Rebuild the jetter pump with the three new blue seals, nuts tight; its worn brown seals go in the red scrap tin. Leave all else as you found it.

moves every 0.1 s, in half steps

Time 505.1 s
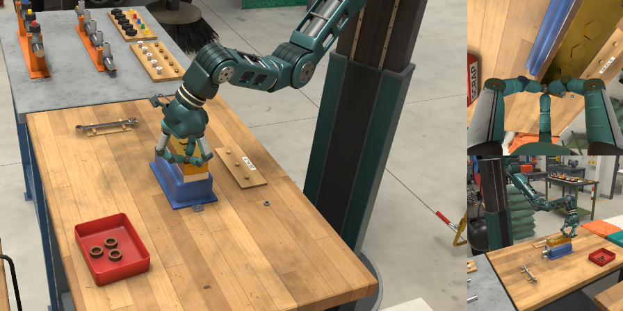C534 R489674501508599512589488543016t500484636i513508636m485508637e545633547

R499500502
R502500501500496500500
hold
hold
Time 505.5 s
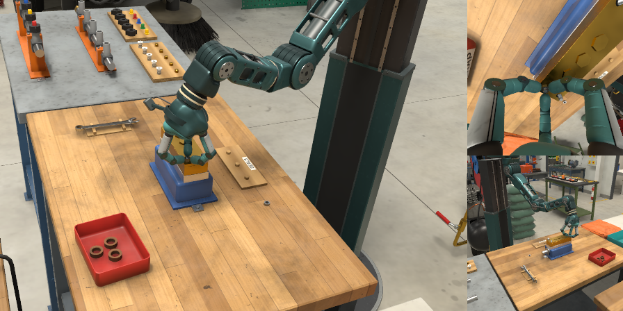C534 R489674501506599513584488553016t500484636i513508636m485508637e545634548

R500500500500502500500t500503500i498499501m503498500
R500502500500508500500t500505500i496498501m505497500
R500502500500532500500t500505500
R500500500500560500500t500499500i499500500m505497500
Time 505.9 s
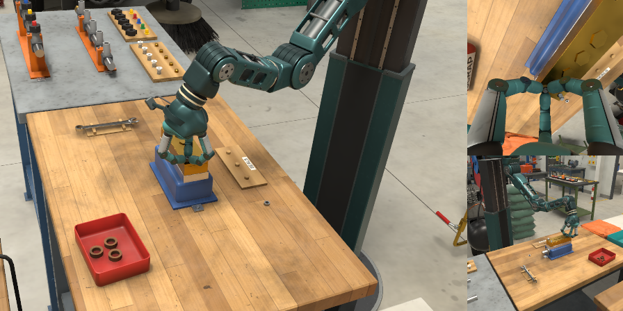C534 R489674501507599512589488543009t500487637i511507637m489507637e545634547

R500500500501588498500t500504497i493496495m506496495
R500502500501608498500t500514489i482490483m517490483
R499502502500616500500t500522482i474485472m525486471
R499500502499618502500t500523479i473484469m527484468
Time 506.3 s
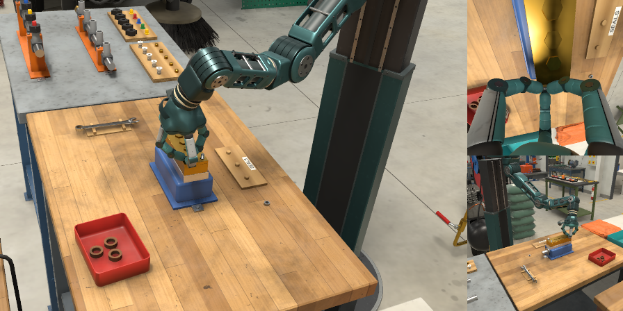C534 R489674501514599503595487470008t500487636i510506636m490506636e542626541

R499500502500618500500
R500500500500618500500
R502500501502618501500
R502500501500610500500
